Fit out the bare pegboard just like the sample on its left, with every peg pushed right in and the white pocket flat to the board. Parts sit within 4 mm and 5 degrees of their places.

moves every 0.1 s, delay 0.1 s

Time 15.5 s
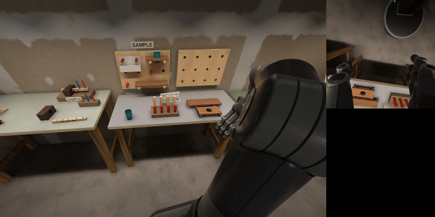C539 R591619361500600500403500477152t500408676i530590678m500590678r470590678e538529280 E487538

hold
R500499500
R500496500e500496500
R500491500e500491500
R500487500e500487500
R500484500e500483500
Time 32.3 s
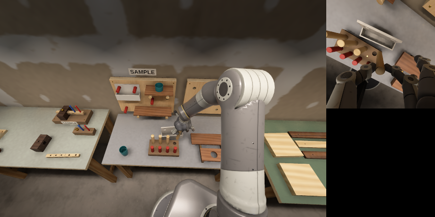C551 R536708370496598519591496542018t500477675i530595676m500518677r470595676e550554310 E528550

R543504514517504504500
R543506514518505504500
R543506514518505503500
R544506514518505503500
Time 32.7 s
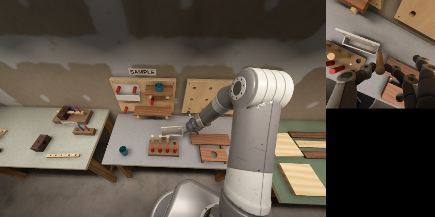C551 R555710377493589544594491533018t500477675i530595676m500518677r470595676e559555310 E528550

R544506515518505504500e526516509
R543507514518505504500e530521510
R540507514519505504500e535525509
R534508511519505504500e536529509
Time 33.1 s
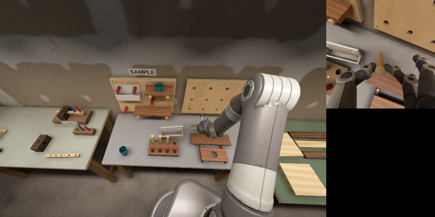C551 R573712384492574567597489523018t500477675i530595676m500518677r470595676e572564314 E528550

R527509508518505504500
R518510505518505504500
R511511503519505504500
R508512502519505504500
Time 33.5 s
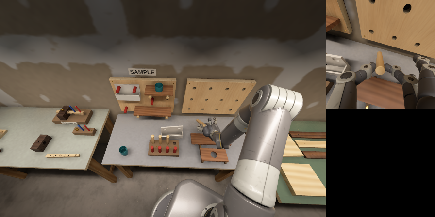C551 R580716387494553585599490513018t500477675i530595676m500518677r470595676e587579317 E528550

R508512502519505504500
R507512502519505504500
R506511502518505504500
R506511502518505504500e529560492
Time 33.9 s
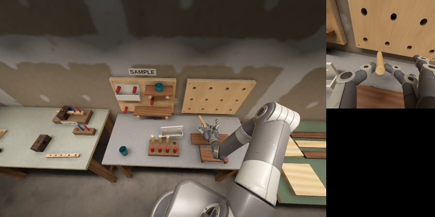C551 R584720388499527596600493503018t500477675i530595676m500518677r470595676e603601316 E528550

R506512502519505504500
R506511504517504504500
R506510507515504504500
R504507511512503503500
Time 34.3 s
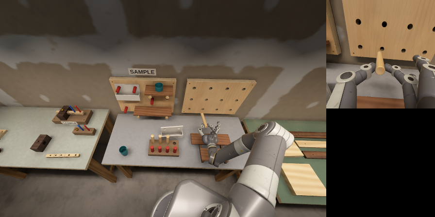C551 R586723390504506600600498496018t500477675i530595676m500518677r470595676e612626311 E528550

R503505514508502502500
R502502514
R501500510501500500500
R500500505
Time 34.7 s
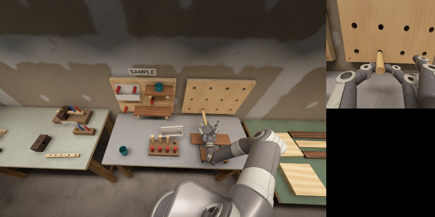C551 R587724396506498600600500494018t500477675i530595676m500518677r470595676e612632311 E528550

R499500501
hold
hold
hold
hold
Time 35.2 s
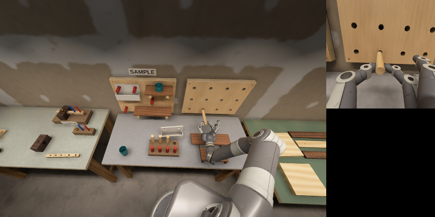C551 R587725396505498600600500495018t500477675i530595676m500518677r470595676e612632311 E528550

hold
R500500501
R501500503
R501499505
R501499505
R501499505
